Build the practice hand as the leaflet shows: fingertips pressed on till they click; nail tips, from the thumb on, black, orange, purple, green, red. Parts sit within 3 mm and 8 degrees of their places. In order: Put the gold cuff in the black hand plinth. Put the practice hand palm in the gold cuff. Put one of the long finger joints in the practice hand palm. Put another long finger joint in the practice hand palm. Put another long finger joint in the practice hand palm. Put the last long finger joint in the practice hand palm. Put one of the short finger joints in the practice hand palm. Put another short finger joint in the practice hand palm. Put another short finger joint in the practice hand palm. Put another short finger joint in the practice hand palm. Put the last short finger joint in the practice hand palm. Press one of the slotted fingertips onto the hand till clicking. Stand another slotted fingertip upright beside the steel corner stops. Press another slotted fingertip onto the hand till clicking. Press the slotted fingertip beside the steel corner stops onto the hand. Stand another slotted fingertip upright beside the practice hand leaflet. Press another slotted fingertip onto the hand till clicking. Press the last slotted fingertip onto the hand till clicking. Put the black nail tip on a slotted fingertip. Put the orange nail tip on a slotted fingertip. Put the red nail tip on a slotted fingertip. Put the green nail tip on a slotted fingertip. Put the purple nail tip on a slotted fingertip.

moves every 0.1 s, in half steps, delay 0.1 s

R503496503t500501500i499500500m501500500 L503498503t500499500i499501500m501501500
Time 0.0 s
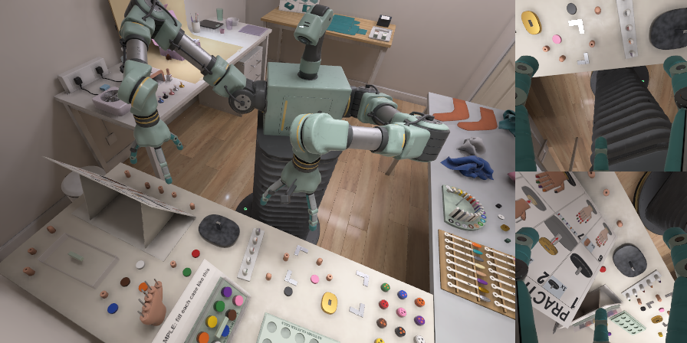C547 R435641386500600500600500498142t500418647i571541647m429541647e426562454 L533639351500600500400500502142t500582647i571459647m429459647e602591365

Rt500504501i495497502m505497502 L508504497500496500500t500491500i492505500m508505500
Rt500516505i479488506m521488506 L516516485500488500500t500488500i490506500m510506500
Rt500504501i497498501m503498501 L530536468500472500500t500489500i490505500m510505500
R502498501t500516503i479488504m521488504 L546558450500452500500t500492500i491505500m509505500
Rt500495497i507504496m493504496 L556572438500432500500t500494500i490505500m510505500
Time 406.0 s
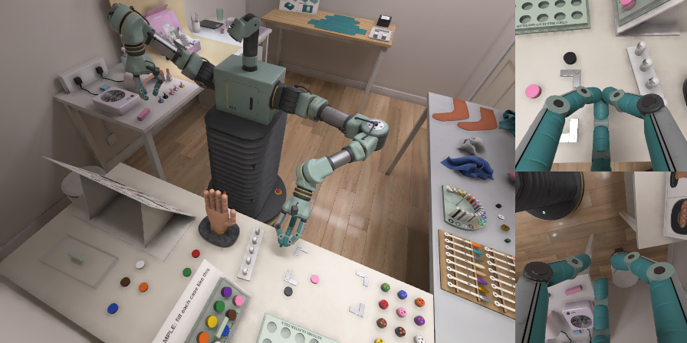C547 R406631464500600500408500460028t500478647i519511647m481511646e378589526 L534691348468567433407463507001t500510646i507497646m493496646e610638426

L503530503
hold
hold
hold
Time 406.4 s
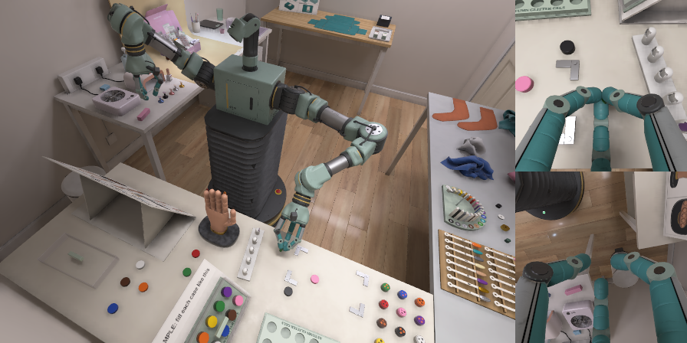C547 R406631464500600500408500460028t500478647i519511647m481511646e378589526 L534698348469567432407463506001t500510646i507496646m493496646e610640425

hold
L500510503
L500524503
L500534503
L500534503
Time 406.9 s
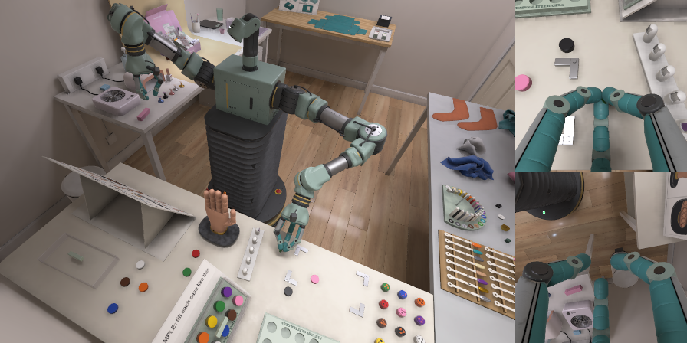C547 R406631464500600500408500460028t500478647i519511647m481511646e378589526 L534700348469567433407463506001t500510646i507497646m493496646e610641425

L500528503
L500518503m500501500
L499510502
Lt500501500i501500500m499500500
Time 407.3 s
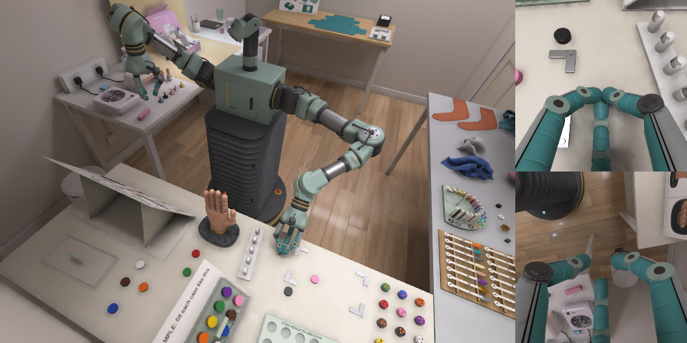C547 R406631464500600500408500460028t500478647i519511647m481511646e378589526 L534705348469567433407463506001t500510646i507497646m493496646e609643424

Lt500503500i502499500m498499500
L500496503t500504500i504498500m497498500
Lm497498500
Lt500501500m497498500
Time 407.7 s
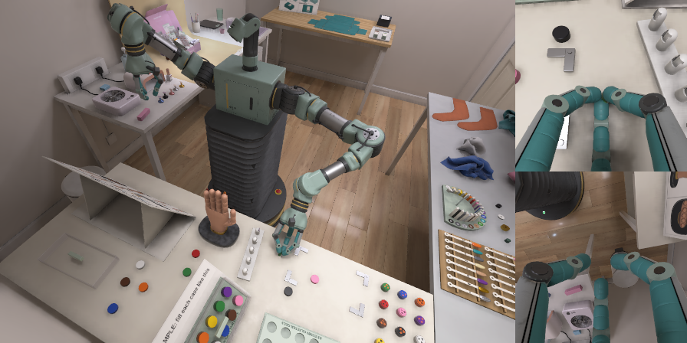C547 R406631464500600500408500460028t500478647i519511647m481511646e378589526 L534706348469567432407463506005t500512646i508496646m492495646e609644424

Lm497498500
Lm497498501
L502496504m496498501
L503492508m496497501
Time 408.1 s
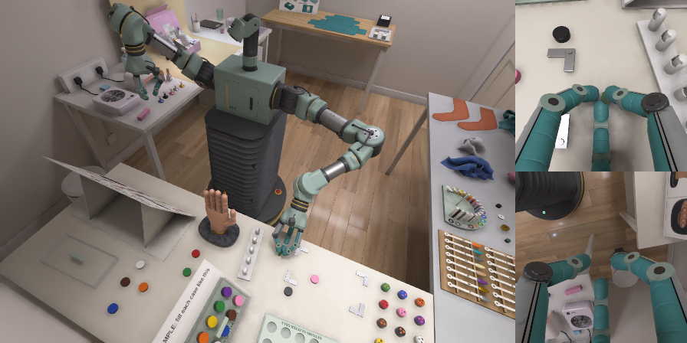C547 R406631464500600500408500460028t500478647i519511647m481511646e378589526 L534706348469567432407463506008t500513646i511495646m491495645e609643424

L507480514
L508464518m497498501e509486511
L506444518i502499500e514478515
L505432515m500501500e515478516
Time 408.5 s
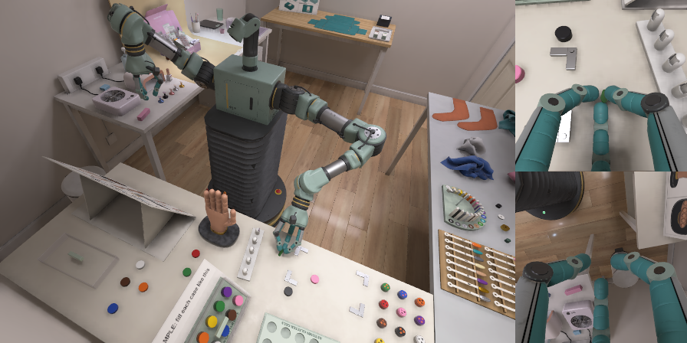C547 R406631464500600500408500460028t500478647i519511647m481511646e378589526 L535704350469567433407463506011t500513646i511495646m487492646e610643425

L504434511t500501500m501501500e512478513
L502442507
L499460504i500499500
hold
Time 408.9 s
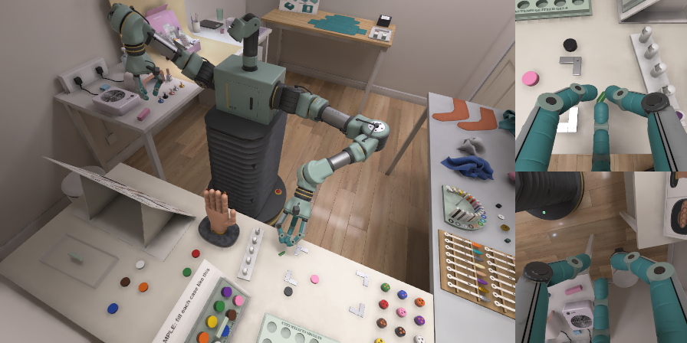C547 R406631464500600500408500460028t500478647i519511647m481511646e378589526 L536693352469567432407463506012t500514646i512494646m487493647e613639428

hold
hold
hold
L497498497510496495500
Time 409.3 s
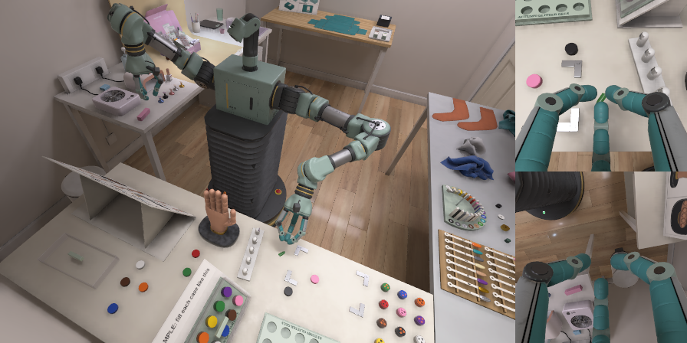C547 R406631464500600500408500460028t500478647i519511647m481511646e378589526 L536691352469567433407463506012t500514646i512493646m488493646e613638428

L494498492522488490500
L490498487540480481500
L489498482555472476500
L487496484566468475500
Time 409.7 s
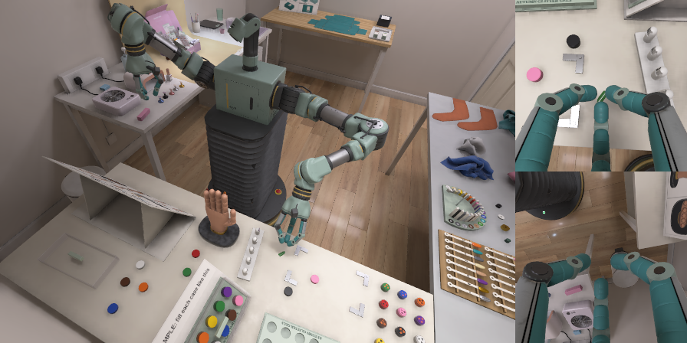C547 R406631464500600500408500460028t500478647i519511647m481511646e378589526 L535692350478577441405469494012t500514646i512493646m488493646e608635424

L486496485572466478500
L486496485574466485500
L486496485573466489500
L486498485561472494500
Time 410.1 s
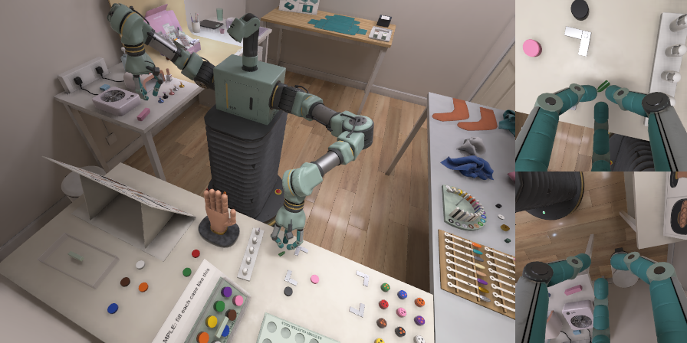C547 R406631464500600500408500460028t500478647i519511647m481511646e378589526 L534693348497597474406488467012t500514646i512493646m488493646e589625413

L486496488545478497500
L492498493527486499500
L497496497
hold
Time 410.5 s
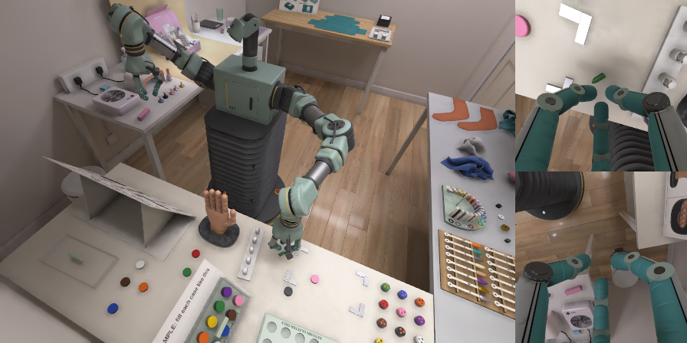C547 R406631464500600500408500460028t500478647i519511647m481511646e378589527 L533693346500600499411500455012t500514646i512493646m488493646e572625406

hold
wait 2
Lt500503501i503498501m497498501
Lt500519506i517490506m483490506
Lt500544506i538478506m462478506
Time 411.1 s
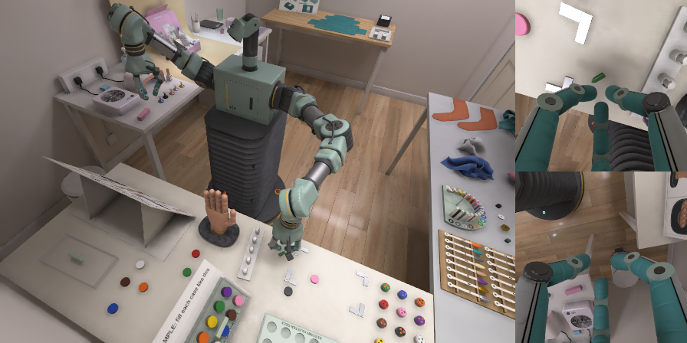C547 R406631464500600500408500460028t500478647i519511647m481511646e378589527 L533693346500600500411500454013t500515646i513493647m487493647e570625406

Lt500558500i551471500m449471500
Lt500546495i544475494m456475494
Lt500528493i527485493m473484493
hold
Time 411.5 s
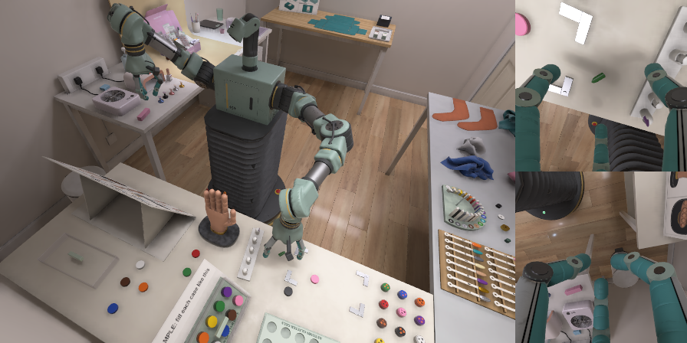C547 R406631464500600500408500460028t500478647i519511647m481511646e378589527 L533693346500600500411500454121t500570650i559466651m441466651e570625406

hold
Lt500502500
Lt500497501i498501500m502501500
Lt500483500i491505500m509506500
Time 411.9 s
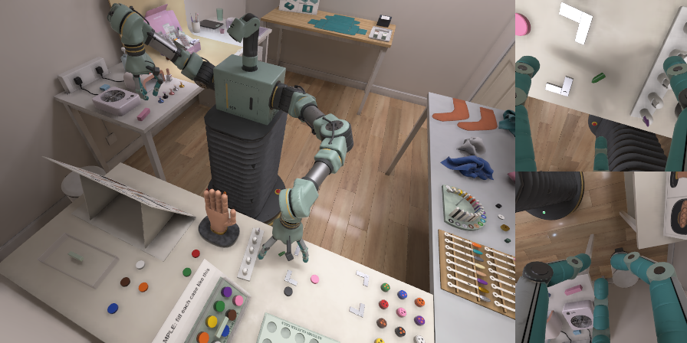C547 R406631464500600500408500460028t500478647i519511647m481511646e378589527 L533693346500600500411500454142t500582646i570460647m429459647e570625406

Lt500487500i490506500m510506500
Lt500490499i490505499m509505499
Lt500495500i491505500m509505500
Lt500496500i490506500m510506500
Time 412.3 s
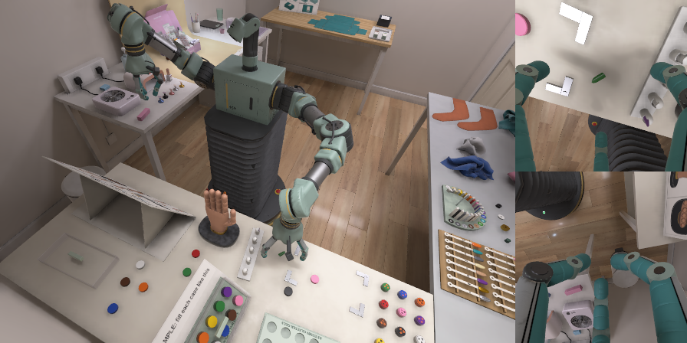C547 R406631464500600500408500460028t500478647i519511647m481511646e378589527 L533693346500600500411500454122t500568647i560465647m440465647e570625406

Lt500496500i490506500m511506500
Lt500495500i490506500m510506500
Lt500493500i490506500m510506500
Lt500492500i490506500m510506500
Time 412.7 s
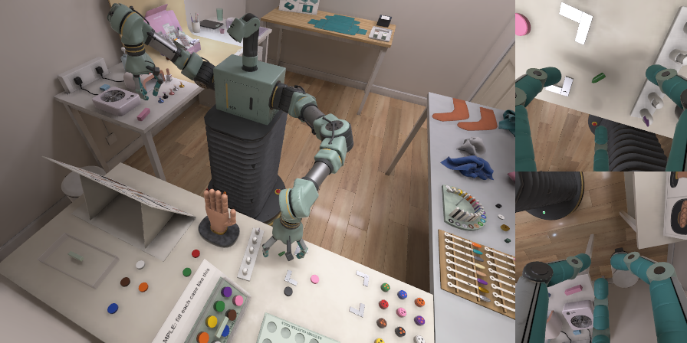C547 R406631464500600500408500460028t500478647i519511647m481511646e378589527 L533693346500600500411500454100t500562647i549472647m451472647e570625406

Lt500492500i490506497m510506497
Lt500491499i490506492m510506492
Lt500491500i490506489m510506489
Lt500491499i490506489m511506489
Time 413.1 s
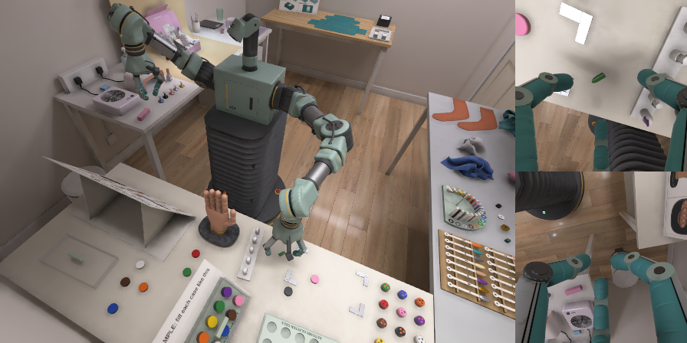C547 R406631464500600500408500460028t500478647i519511647m481511646e378589527 L533693346500600500411500454074t500552647i536479644m464479644e570625406

Lt500488493i490505493m510506493
Lt500488489i490505496m510505496
Lt500488488i492505499m508504499
Lt500489492i495503499
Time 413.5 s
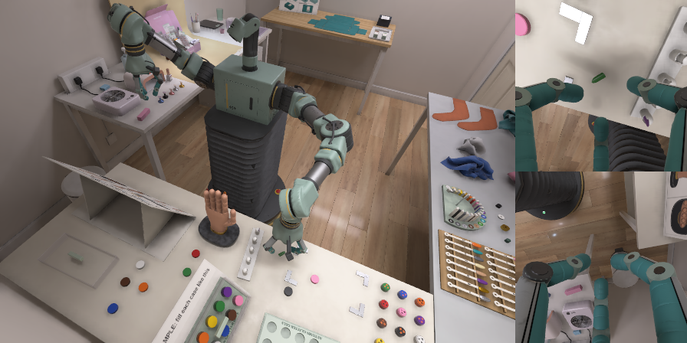C547 R406631464500600500408500460028t500478647i519511647m481511646e378589527 L533693346500600500411500454046t500538641i524486633m476486633e570625406

Lt500491496i496503500m504503500
Lt500493499i496502500m504502500
Lt500495500
Lt500496500
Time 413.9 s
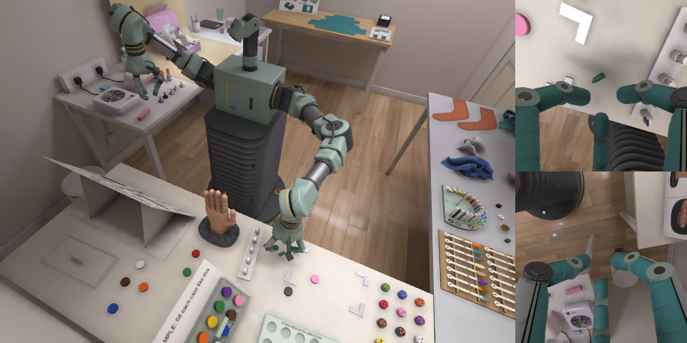C547 R406631464500600500408500460028t500478647i519511647m481511646e378589527 L533693346500600500411500454029t500526633i518490633m482490633e570625406

Lm501501499
Li499500499
Lt500496500i500501500
Lt500499500i499501500m501501500
Lt500498500i500500501m500500501
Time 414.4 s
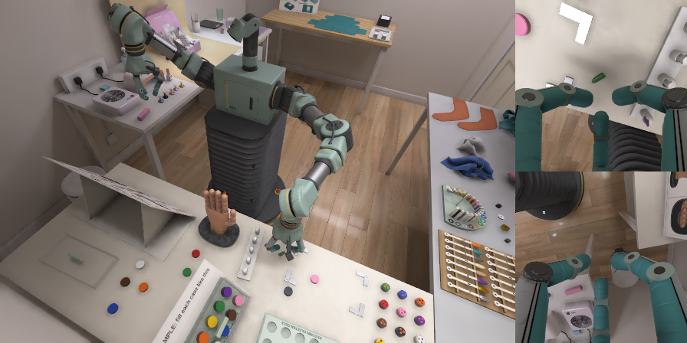C547 R406631464500600500408500460028t500478647i519511647m481511646e378589527 L533693346500600500411500454022t500521633i516491632m484491632e570625406

Lt500498500
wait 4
L500512503
L500528503
L500540503
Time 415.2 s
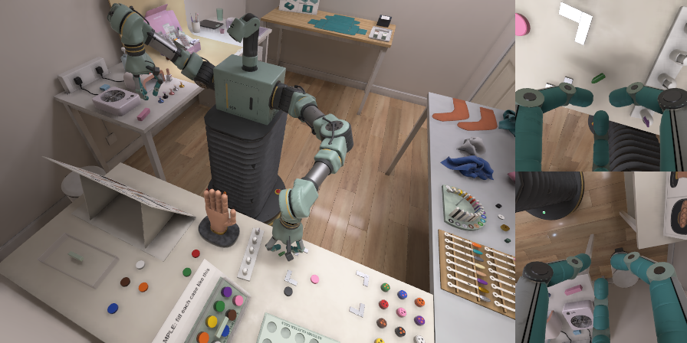C547 R406631464500600500408500460028t500478647i519511647m481511646e378589527 L532694346500600500411500454021t500518633i516491633m484491633e570625406

L500540503
L502528504
hold
hold
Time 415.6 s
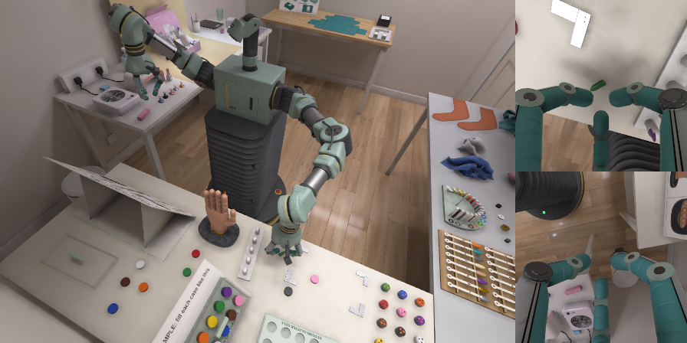C547 R406631464500600500408500460028t500478647i519511647m481511646e378589527 L533700346500600500411500454021t500518633i516491633m484491633e571629405

L500498503
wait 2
L499510504499494502500
L499524504499488502500
L500538506
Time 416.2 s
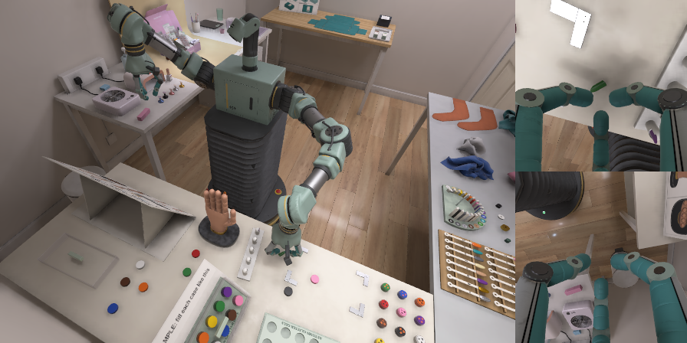C547 R406631464500600500408500460028t500478647i519511647m481511646e378589527 L533701346500600500411500454021t500518633i516491633m484491633e571629405

L500542503
L500540503
L500532503
L500524503
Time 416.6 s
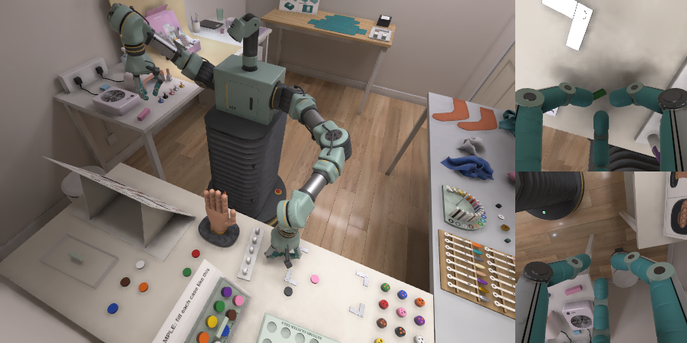C547 R406631464500600500408500460028t500478647i519511647m481511646e378589527 L532708347499600500414499450021t500518633i516491633m484491633e571633404

R500498503 L500518503
hold
hold
Li500500499
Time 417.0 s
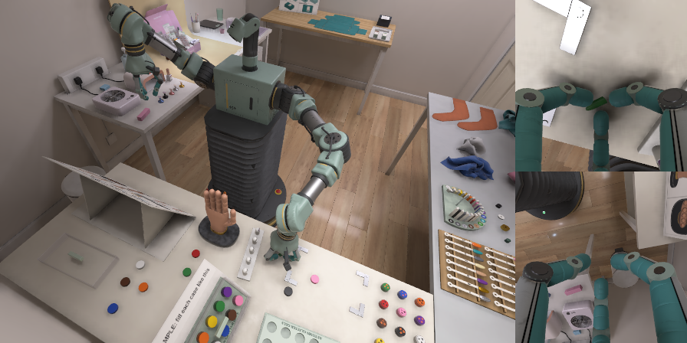C547 R406631464500600500408500460028t500478647i519511647m481511646e378589527 L532711347499600500414499449020t500518633i516491633m484491633e571635404

Lt500495500i495503500m505503500
hold
Lt500495500
Lt500496500i496503500m504503500
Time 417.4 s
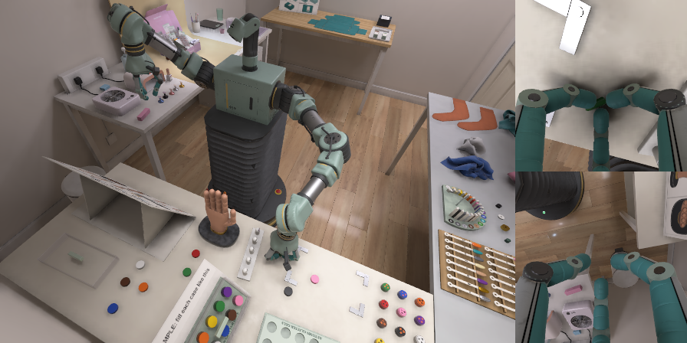C547 R406631464500600500408500460028t500478647i519511647m481511646e378589527 L532712347499600500414499449012t500514633i512493633m488493633e571635404

Lt500496500i496503500m504502500
Lt500496500i496503500m504502500
Lt500500499i499500499m501500499
Lt500499498i497501497m503501497
